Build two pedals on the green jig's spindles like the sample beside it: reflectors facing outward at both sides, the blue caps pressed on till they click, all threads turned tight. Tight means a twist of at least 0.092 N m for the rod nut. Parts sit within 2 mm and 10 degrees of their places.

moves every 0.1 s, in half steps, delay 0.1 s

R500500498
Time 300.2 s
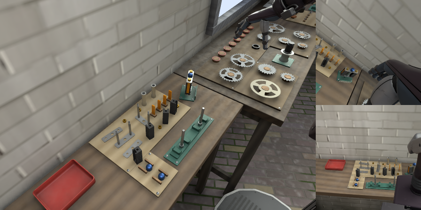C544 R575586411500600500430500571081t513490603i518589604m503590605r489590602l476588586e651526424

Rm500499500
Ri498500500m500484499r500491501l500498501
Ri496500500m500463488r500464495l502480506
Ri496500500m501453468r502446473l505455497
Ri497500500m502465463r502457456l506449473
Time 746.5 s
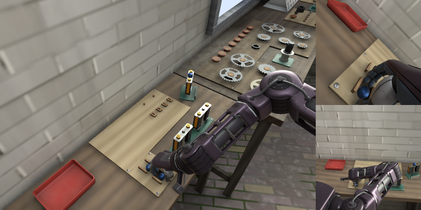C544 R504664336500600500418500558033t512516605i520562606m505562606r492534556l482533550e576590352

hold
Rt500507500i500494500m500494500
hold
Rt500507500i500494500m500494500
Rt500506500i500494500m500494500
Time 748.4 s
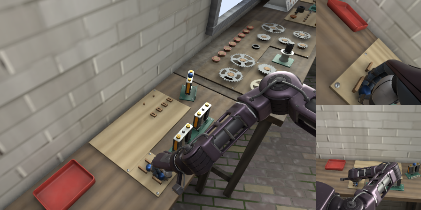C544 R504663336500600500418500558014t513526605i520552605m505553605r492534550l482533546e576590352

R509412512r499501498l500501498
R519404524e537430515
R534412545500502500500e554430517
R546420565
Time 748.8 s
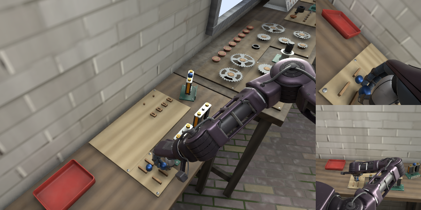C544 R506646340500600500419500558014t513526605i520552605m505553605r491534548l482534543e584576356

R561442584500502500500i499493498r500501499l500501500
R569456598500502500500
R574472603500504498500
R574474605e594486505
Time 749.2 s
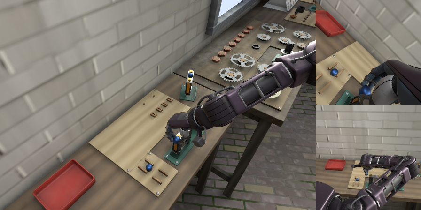C544 R517636355500600500419500559014t513526605i520551605m505553605r491535547l482535543e599571358

R574476603502504500500e584488499
R575476607e581492496
R572486603502504500500
R568500596
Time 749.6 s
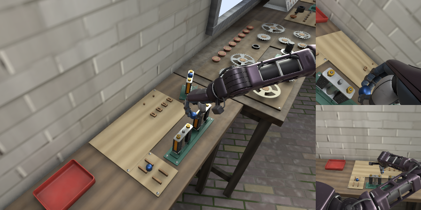C544 R532631376500600500421500561014t513526605i520551605m505553605r491535547l482535543e616569358

R548528566
R524548535500502500500
R507540511
hold
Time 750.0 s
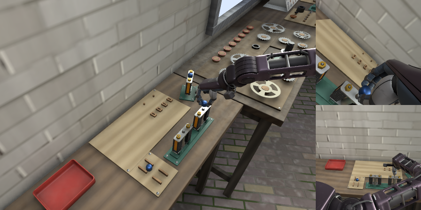C544 R543636390500600500422500562014t513526605i520551605m505553605r491535547l482535543e623573358

R499500496502500500500
hold
hold
R499500496
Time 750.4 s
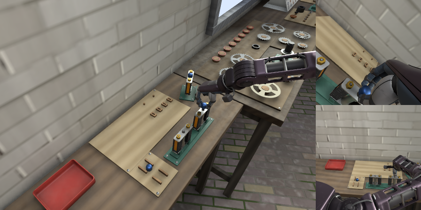C544 R543638391500600500422500563014t513526605i520551605m505553605r491535547l482535543e623574358

R499502496
R501506496
R501508498
R500510498
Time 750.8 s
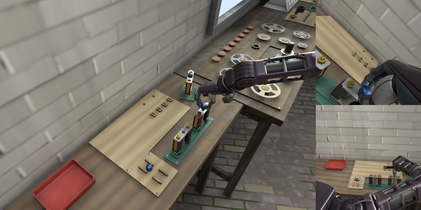C544 R543639391500600500422500562014t513526605i520551605m505553605r491535547l482535543e623574358

R500512498
R499512496
hold
R500502498
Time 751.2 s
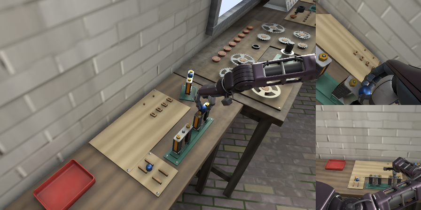C544 R543641391500600500422500562014t513526605i520551605m505553605r491535547l482535543e622576358

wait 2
Rt500509498i499496499m500496499
Rt500502500i500499500m500499500
Rt500498500i500502500m500502500
Rt500497500i500504500m500504500
Rt500494500i500507500m500507500r500500501l500500501
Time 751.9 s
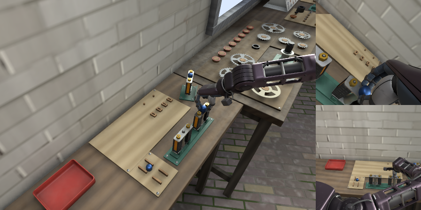C544 R543641391500600500422500562018t512523605i520553606m505555606r491535547l482535543e622576358

Ri500507500m500505500r500500503l500498502
Ri500504500m500502500r500499503l500499502
R499498496t500499500r500499506l501499504
Rr500499504l500500503
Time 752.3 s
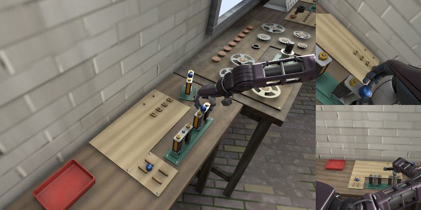C544 R543642391500600500422500563028t512519605i520559606m505560606r492534551l482534546e622576358

Rr500499504l500500503
R500496498r500500502
R500488498
R500480498r500500501l500500501e501484498
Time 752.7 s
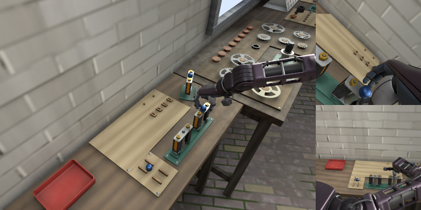C544 R543641391500600500422500562028t512519605i520559606m505559606r492534555l482534549e622576358

R499474496
R499476496
Rl501499501
hold
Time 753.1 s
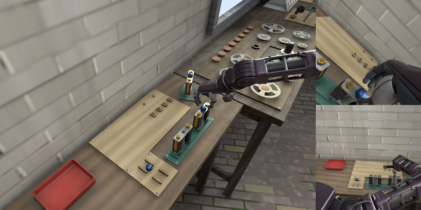C544 R543637391500600500422500562028t512519605i520559606m505559606r492534555l481534549e623573358

hold
R500498498t500508500i500494500m500494500
hold
Rt500507499i500493499m500494499
Rt500507499i499493499m500494499
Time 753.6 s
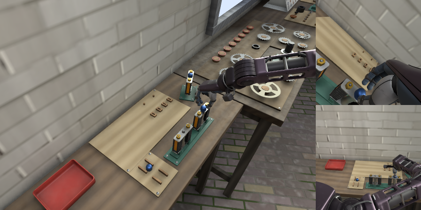C544 R543637391500600500422500562017t512525605i520554606m505554606r492534556l482533550e623573358

Rt500506500m500495500
Rt500504500i500496500m500496500
Rt500505500i500496500m500495500
Rt500506500m500495500
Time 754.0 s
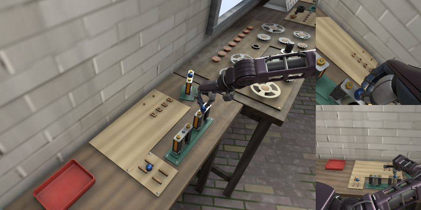C544 R543637391500600500422500562005t512531605i520548605m505549605r492534556l482533550e623573358

Ri500496500m500495500
Ri500496501m500496500
R500500498t500503499m500499499
R500506498t502516493i498494497m500493496r500500499l500500499
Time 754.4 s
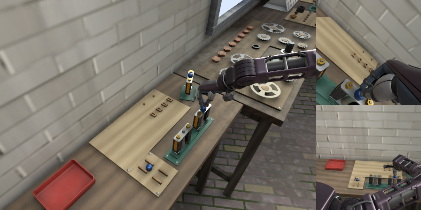C544 R543637391500600500422500562000t512535605i520544606m505544606r492534556l482533550e623573358

R500510500t503522490i497491495m499490494r500500497l500500498
R500512500t502518492i498493496m499491496l501500498
R500516500t503523488i498489495m500489494l501500498
R498522500t506535475i496481489m500486490r500500498l501500498
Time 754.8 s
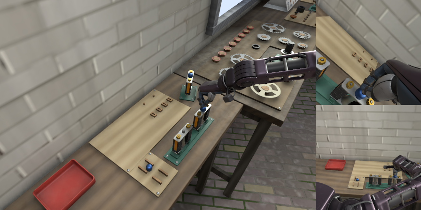C544 R543638391500600501422499562000t513541603i520544605m503539603r492533553l483533548e623574358

R500524500t507536471i494479488m500484488r500500498l500500498
Rt506525478m499489492r500500498l500500498
Rt505516485i495484491m499494496r500500498l500500498
Rt505515487r500500498
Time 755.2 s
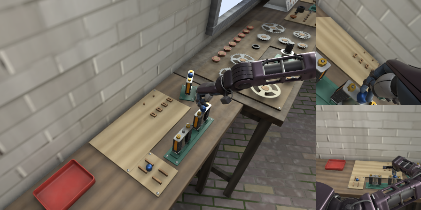C544 R541639391499600501422499562000t513559593i519539602m504529596r492533551l482533546e622574358

Rm499495497r500500498l500501498
Rr500501498
R509516502t505516486i495485491
Rt505515487i495486492m499496497r500501499l500501499
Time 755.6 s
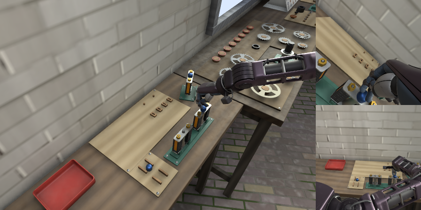C544 R541639391499600501422499562000t513559594i519539603m504529597r492534548l482534544e622574358

Rt502509493i497489494m499499499r500501498l500501498
R511518501t501503499i499493496m499502501
R511520501499500496500t499496504i500497498m499505503r500501498
R509522502t498488508i501501500m500508505r499501498l500501498
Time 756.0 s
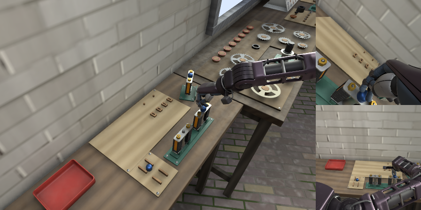C544 R542640390499600501422499562000t515558595i521538602m503530597r492535547l482535542e622575358

R505516503t496484508i501505501m499511506r499501499l500501500
R503516503m498511507r499501502l500500502
Rt499491504i500501501m498509507r500500504l501498504
Rt501506496i497493498m499503504r500499504l501498504
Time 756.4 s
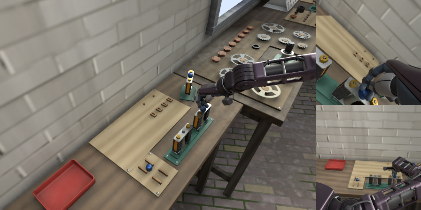C544 R542640390499600501422499562000t513554599i521541602m505531596r491536547l481535542e622575358

Rt503514489i496489496m498499501l501499502
Rt501503497i497495499m499504504
Ri499494498m499504504
Rt507518482i498483489m499495497r500501499l500501499
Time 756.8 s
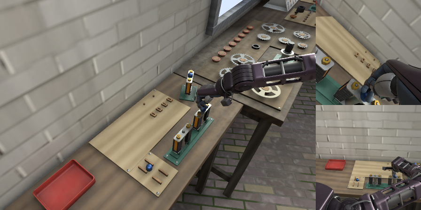C544 R541640390500600501421499562000t512557596i518539603m504528596r491535550l482534545e622575358

R508514506i496485491m498496498r500501498
Rt505517484i495487492l500501498
R508514506t505512489i496487492r500501498
R508516506t504511491i497487492
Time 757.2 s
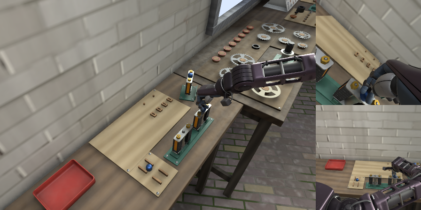C544 R542641390500600500421500562000t513562591i518536601m504526595r491536548l482535544e622575358

R508518506t503507495i498491495m499500501r500501498l500501498
R508520506t501501499i499495498m499504503
R508520508t500495504i501498500m500508507r500501498
Rt498488508i502502502m501511509r500501498l500501499
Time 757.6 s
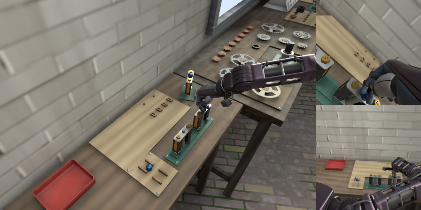C544 R542641390500600501422499562000t514560593i519536601m502526594r492537546l482536542e622575358

Rt496482510i502506503m500515511
Rt498483508i502506503r500499501l500499501
Rt499490504i501503501m498512508r500499504l501498503
Rt501503498i498496498m498506505r500498504l501498504
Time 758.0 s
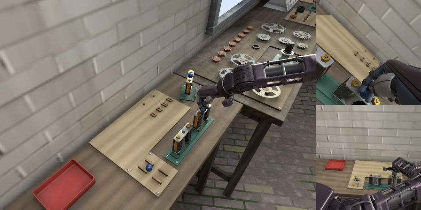C544 R542641390500600501422499562000t513555597i521539603m505527596r492536547l481535542e622575358

R502514508t502508494i497493496m498503503r500499501l500499501
R502486508t501497500i499500499m498510505r500500502l500500501
R499454504t499475508i500514503m498522509r500500503l500500501
R480428487t498460510i501521503m502532508r500499503l501499505
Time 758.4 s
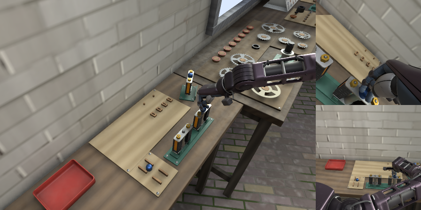C544 R543640390500600500422500562000t515558594i521539602m504531598r492535549l482534544e622575358

R458424457500498500500i500521503m500527506r500498504l500499503e483462498
R427454426500496500500t499468507i500517502m501519503e451468502
R408492406500496500500i499507500l500500501e422478503
R398520400500496500500m501502500r500500502
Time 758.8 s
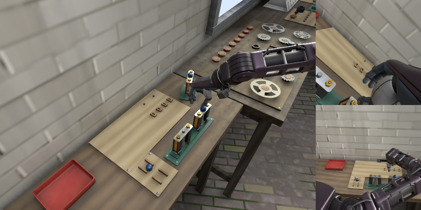C544 R530629379500600500421500561031t512518604i521561605m505562605r492533554l482533548e614568358

R398524400500496500500l501499502
R399524398500496500500l500500501
R402524399l500500501e392508482
R405534405500496502500l500500501e393516476
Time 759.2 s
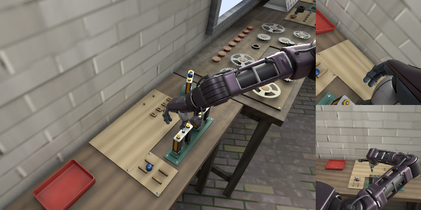C544 R512633362501600500419501559033t512516604i520562605m505562605r492533555l482533549e598569358

R414548413e400532472
R433572431500496500500e414550472
R452588450e431560474
R472592472e459560484
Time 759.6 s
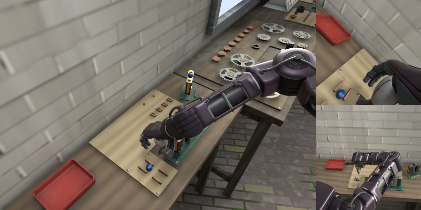C544 R495647346501600500418501557033t512516604i520562605m505562605r492533555l482533550e575578352

R488580485
R498552492
R501520496
hold
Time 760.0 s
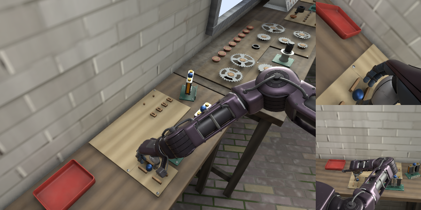C544 R493658344501600500418500557033t512516604i520562605m505562605r492533555l482533550e571585350

hold
R500504498
R500510500
R500516498
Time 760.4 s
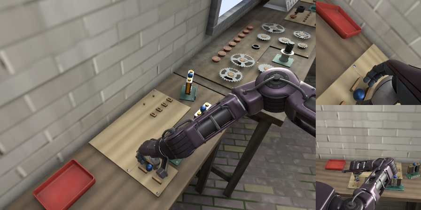C544 R493659344500600500418500557033t512516604i520562605m505562605r492533555l482533550e571586350

R500518498
R500520498
R501518498
R501510496
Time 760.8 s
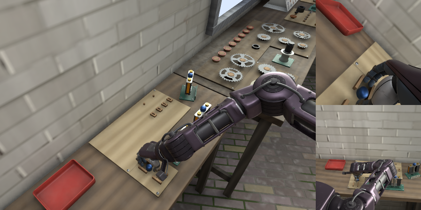C544 R493663344501600500418500557033t512516604i520562605m505562605r492533555l482533550e571588350

R499504496500500502500
R500500498
Rt500505500i500496500m500495500
hold
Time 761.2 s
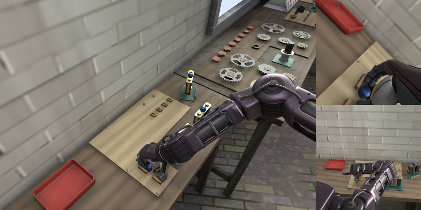C544 R493664344500600500418500557033t512516604i520561605m505562605r492533555l482533550e571590349

Rt500505500i500496500m500495500
Rt500504500i500496500m500495500
Rt500504500i500496500m500495500
Rt500504500i500496500m500495500
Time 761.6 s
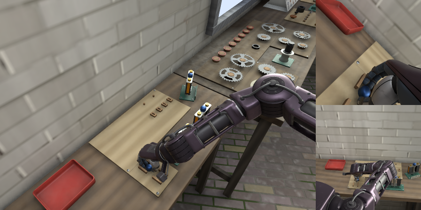C544 R493664344500600500418500557021t512522604i520556605m505555605r492533555l482533550e571590350

Rt500502500i500496500m500497500
Rt500499500i500496500m500500499
Ri500496500m500500499
Ri500495500
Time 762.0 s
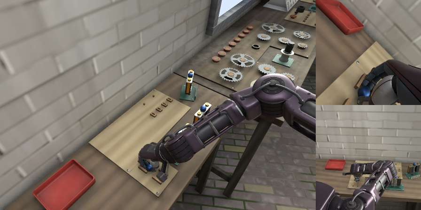C544 R493664344500600500418500557018t512522605i520552605m506554605r492533555l482533550e571590350

Rt501506499i499500500m500498500
Rt501511498i499499499m500496499r500501498l500500498
Rt501508498i499500499m500497499r500500497
Ri500497499l501500498
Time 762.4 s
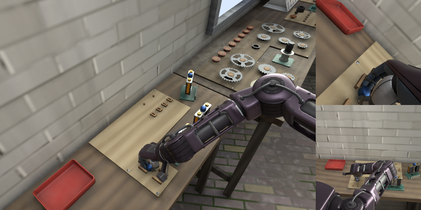C544 R493664344500600500418500557016t513524604i520552605m506553605r492534554l482533549e571590350

Rt500506499m499496499r500500498l501501498
Rt500507498i499496498m499495498r500500498
Rr500500498l500500498
Rt500508498i499496499r500500498l500500498
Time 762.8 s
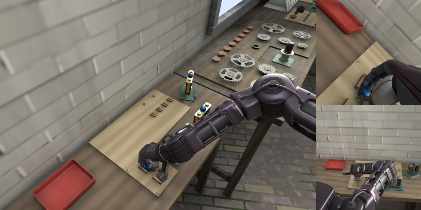C544 R493664344500600500418500557015t513524604i520551605m505553605r492534551l483534547e571590350

R501480498r500500498
R501446498e503460505
R509414504r500501498l500501498e518438514
R522398515500502500500e531428517
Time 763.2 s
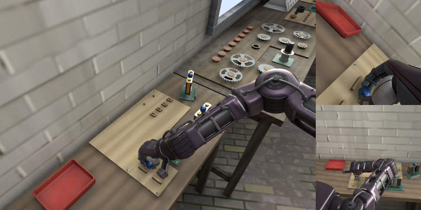C544 R494657344500600500418500557015t513524604i520551605m505552605r492534549l482534545e572587350

R543402530t500509498e554434523
R566412549500504498500t500510498m500495499r499501499l500501499e577440528
R587432566500506498500t500511497i499495498m500494498e601454530
R604452576500508500500t500512497e617468528
